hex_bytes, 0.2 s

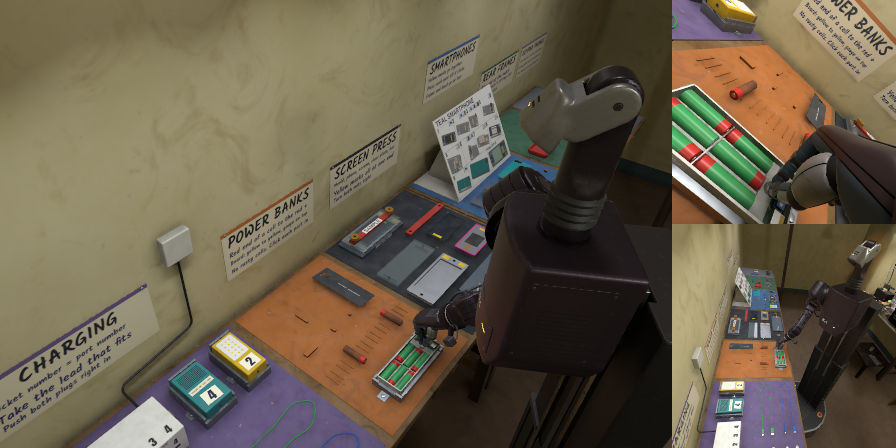R 233 1019 828, 0 100 0, -77 0 64, 0, tips 12 33 105, 14 43 105, 6 36 62, -8 34 56, -18 33 50. Base. Camera 1885, 1 62 79, 100 -2 0

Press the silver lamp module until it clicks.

7FD7FA85F800800800FE380C8187EC8117BF7E680080D7F28008017F37FE8007F3800800800
